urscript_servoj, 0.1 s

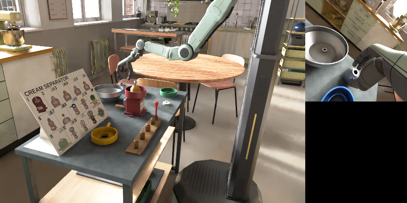R joints 18 26 70 16 -63 -26, 727 -140 117, -1 1 -100, 100 9 -1, 38, tips 20 28 148, 30 85 150, 8 85 150, -14 49 80. Torso joints 721. Base. Camera 64 1337 599, 27 -88 -38, -95 -30 3
servoj([0.3159, 0.4557, 1.2274, 0.2757, -1.1039, -0.4574])
rq_move(171)
set_thumb([0.020, 0.028, 0.148])
set_index([0.030, 0.085, 0.150])
set_middle([0.008, 0.085, 0.150])
set_ring([-0.014, 0.049, 0.080])
set_torso([0.721])
set_base([0.000, 0.000, 0.0000])

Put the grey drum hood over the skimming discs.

servoj([0.3218, 0.5445, 1.0484, 0.2778, -1.0031, -0.4733])
set_thumb([0.020, 0.028, 0.149])
set_middle([0.008, 0.084, 0.149])
set_base([0.000, 0.000, -0.0002])
